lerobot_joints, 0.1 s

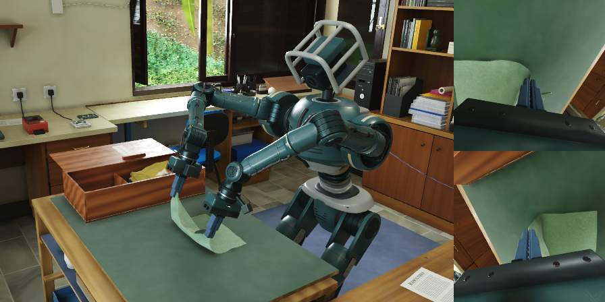R joints 107 36 -115 99 80 -63 -24, 552 -163 125, 39 0 -92, -92 -1 -39, 2. L joints 114 14 -135 93 -90 39 166, 556 66 81, 40 -10 -91, 92 -3 40, 2. Torso joints 348. Base. Camera 1230 1089 764, -55 -77 -32, -82 57 3
{"right_j1.pos": 106.5, "right_j2.pos": 36.1, "right_j3.pos": -115.2, "right_j4.pos": 99.0, "right_j5.pos": 79.5, "right_j6.pos": -62.6, "right_j7.pos": -23.8, "right_grip.pos": 2, "left_j1.pos": 113.6, "left_j2.pos": 14.4, "left_j3.pos": -135.0, "left_j4.pos": 92.5, "left_j5.pos": -90.5, "left_j6.pos": 39.2, "left_j7.pos": 165.8, "left_grip.pos": 2, "t1.pos": 348.2, "forward.pos": 0.0, "left.pos": 0.0, "turn_left.pos": 0.0}

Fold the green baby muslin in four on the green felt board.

{"right_j1.pos": 106.6, "right_j2.pos": 37.7, "right_j3.pos": -116.4, "right_j4.pos": 104.1, "right_j5.pos": 74.4, "right_j6.pos": -61.4, "right_j7.pos": -18.6, "right_grip.pos": 0, "left_j1.pos": 104.9, "left_j2.pos": 21.2, "left_j3.pos": -123.0, "left_j4.pos": 97.0, "left_j5.pos": -107.1, "left_j6.pos": 50.0, "left_j7.pos": 170.4, "left_grip.pos": 4, "t1.pos": 348.2, "forward.pos": 0.0, "left.pos": -0.2, "turn_left.pos": 0.0}
